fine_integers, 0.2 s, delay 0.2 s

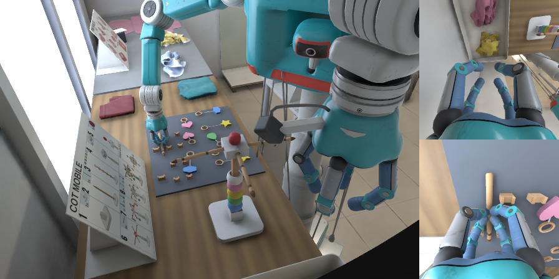R 255 -504 21, -1 0 -100, -11 99 0, 5, tips 0 -8 121, 11 0 121, 0 11 122, -10 0 122. L 603 220 495, 0 0 -100, 0 -100 0, 30, tips 0 22 123, 22 0 123, 0 -22 123, -22 0 123. Base. Camera 873 257 771, -61 -50 -62, -60 80 -6
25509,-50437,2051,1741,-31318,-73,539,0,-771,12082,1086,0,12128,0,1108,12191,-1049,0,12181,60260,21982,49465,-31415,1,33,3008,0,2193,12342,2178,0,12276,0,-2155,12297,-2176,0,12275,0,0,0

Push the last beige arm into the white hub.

25687,-49863,5786,2794,-31287,-97,0,0,283,11435,-693,0,11012,0,-880,10995,922,0,10951,60265,21975,49462,-31415,0,24,3018,0,2193,12346,2205,0,12284,0,-2201,12271,-2202,0,12283,-6,-1,-3
